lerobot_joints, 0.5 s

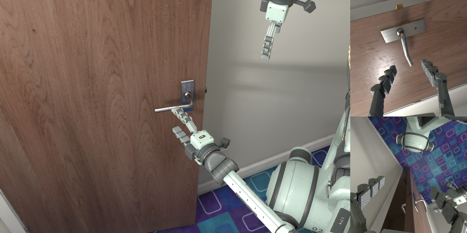R joints 163 11 -122 69 -22 109 -132, 406 -33 1223, 0 0 -100, 0 100 0, 116. L joints -19 115 18 123 -47 -5 -117, 609 194 1032, 79 -59 -16, -9 14 -99, 69. Torso joints 252. Camera 312 942 2020, 24 -59 -77, -93 -37 0
{"right_j1.pos": 162.7, "right_j2.pos": 10.8, "right_j3.pos": -122.4, "right_j4.pos": 68.8, "right_j5.pos": -21.5, "right_j6.pos": 109.2, "right_j7.pos": -131.5, "right_grip.pos": 100, "left_j1.pos": -18.8, "left_j2.pos": 114.5, "left_j3.pos": 18.5, "left_j4.pos": 123.2, "left_j5.pos": -46.6, "left_j6.pos": -5.3, "left_j7.pos": -117.5, "left_grip.pos": 60, "t1.pos": 252.1}

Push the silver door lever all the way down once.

{"right_j1.pos": 162.7, "right_j2.pos": 10.8, "right_j3.pos": -122.4, "right_j4.pos": 68.8, "right_j5.pos": -21.5, "right_j6.pos": 109.2, "right_j7.pos": -131.5, "right_grip.pos": 100, "left_j1.pos": -36.1, "left_j2.pos": 125.6, "left_j3.pos": 30.6, "left_j4.pos": 115.3, "left_j5.pos": -46.5, "left_j6.pos": -12.5, "left_j7.pos": -113.5, "left_grip.pos": 60, "t1.pos": 252.1}
